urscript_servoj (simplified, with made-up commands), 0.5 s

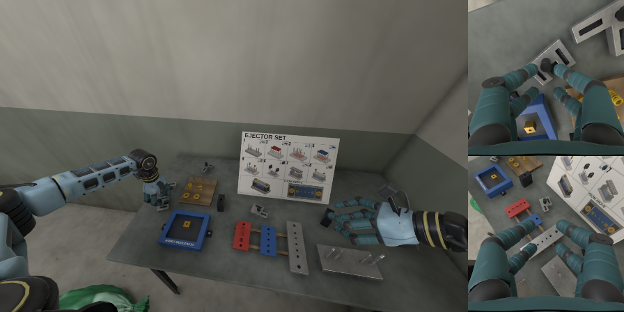R joints 2 52 10 135 -94 78 -109, 416 -183 251, 38 65 -66, 86 -52 -1, 26, tips 19 -21 131, 19 21 131, -19 21 131, -19 -21 131. L joints 59 75 -74 92 -98 76 9, 451 433 57, 0 0 -100, 99 -15 0, 19, tips 19 18 131, 19 -18 131, -19 -18 131, -19 18 131. Torso joints 760. Base. Camera 136 23 623, 76 20 -62, 26 -97 0
right: servoj([0.0414, 0.9091, 0.1743, 2.3591, -1.6393, 1.3661, -1.9061])
right: rq_move(196)
right: set_thumb([0.019, -0.021, 0.131])
right: set_index([0.019, 0.021, 0.131])
right: set_middle([-0.019, 0.021, 0.131])
right: set_ring([-0.019, -0.021, 0.131])
left: servoj([1.0353, 1.3011, -1.2957, 1.6019, -1.7183, 1.3304, 0.1498])
left: rq_move(211)
left: set_thumb([0.019, 0.018, 0.131])
left: set_index([0.019, -0.018, 0.131])
left: set_middle([-0.019, -0.018, 0.131])
left: set_ring([-0.019, 0.018, 0.131])
set_torso([0.760])
set_base([0.000, 0.000, 0.0000])

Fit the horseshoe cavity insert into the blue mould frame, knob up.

right: rq_move(195)
right: set_thumb([0.019, -0.022, 0.131])
right: set_index([0.019, 0.022, 0.131])
right: set_middle([-0.019, 0.022, 0.131])
right: set_ring([-0.019, -0.022, 0.131])
left: servoj([1.0093, 1.2840, -1.3079, 1.5782, -1.7309, 1.2905, 0.1471])
left: rq_move(224)
left: set_thumb([0.019, 0.015, 0.131])
left: set_index([0.019, -0.015, 0.131])
left: set_middle([-0.019, -0.009, 0.131])
left: set_ring([-0.019, 0.009, 0.131])
